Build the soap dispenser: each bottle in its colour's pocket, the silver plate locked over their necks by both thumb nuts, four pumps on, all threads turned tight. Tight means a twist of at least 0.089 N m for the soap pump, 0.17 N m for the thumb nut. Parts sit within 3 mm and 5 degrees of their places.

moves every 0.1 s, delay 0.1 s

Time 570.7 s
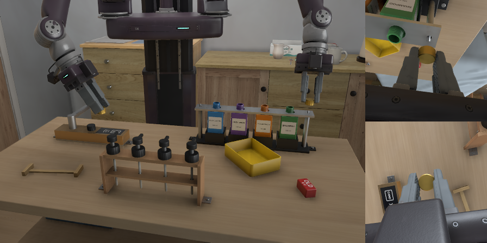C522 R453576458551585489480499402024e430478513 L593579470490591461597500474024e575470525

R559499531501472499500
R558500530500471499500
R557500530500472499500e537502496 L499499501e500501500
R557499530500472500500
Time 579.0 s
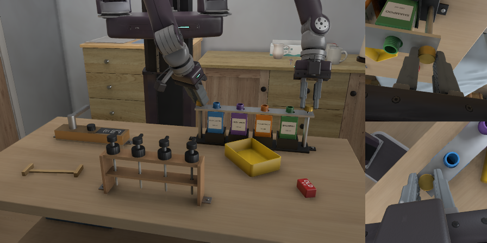C522 R518583490539585535567499426024e473485514 L594583470490591460597499475024e575474525

hold
L498502498
L497501498
L497501499
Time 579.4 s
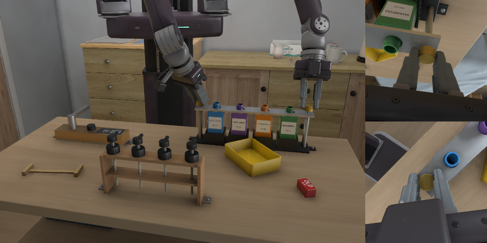C522 R518583490539585535567500426024e473485513 L594583470491591460597499475024e575474525

L498499501
hold
L499501501
L499502501500500499500
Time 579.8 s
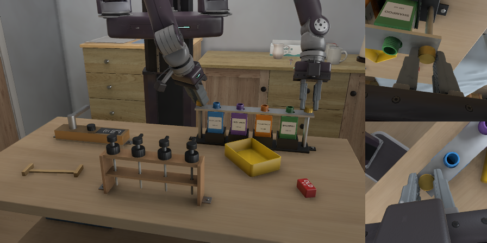C522 R518583490539585535568500426024e473485514 L593584470491591460597499475024e575474525

L499502501501500499500
L499503501
L499503501501500500500
hold
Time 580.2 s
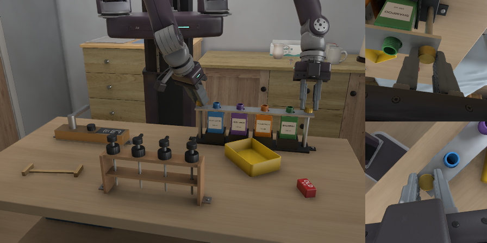C522 R518583490539585535567499426024e473485513 L593584470491591461597499475024e575474524

L498502501
hold
L499502502
hold
L499501501
hold
L499502500
L498502500
L498502501
L498501501
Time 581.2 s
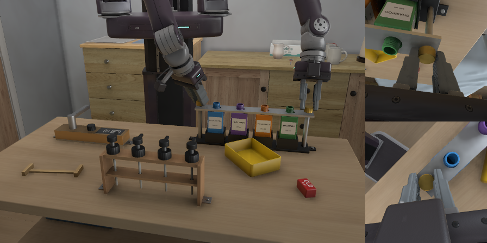C522 R518583490539585535567500426024e473485513 L593584470491592461597499475024e575474524

L497502501
L497502502
L498501503
L498502503
hold
L499502503
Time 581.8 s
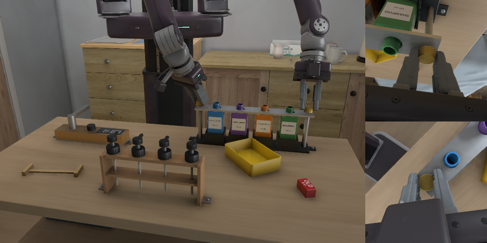C522 R518583490539585535567500426024e473485514 L593584470491592461597499475024e575474524

L500502503
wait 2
L501502502
L501501501
hold
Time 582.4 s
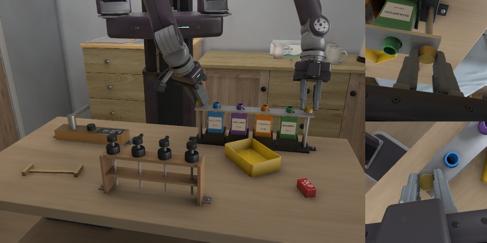C522 R518583490539585535567499426024e473485514 L593584470491592461597499475024e575474524

L501502500
hold
L500501499
hold
L499502499
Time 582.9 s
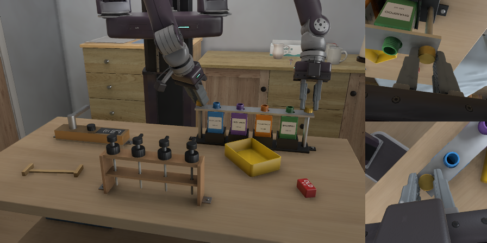C522 R518583490539585535567499426024e473485513 L593584470491592461597499475024e575474524

L498502498
L498501499
L497501499
L496502500
hold
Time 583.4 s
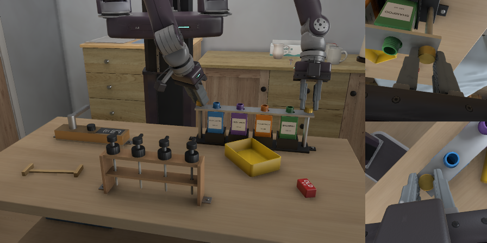C522 R518583490539585535567499426024e473485513 L593584470491592461597499475024e575474524

L495502501
hold
L495502503
R499499501 L499499501500500500500
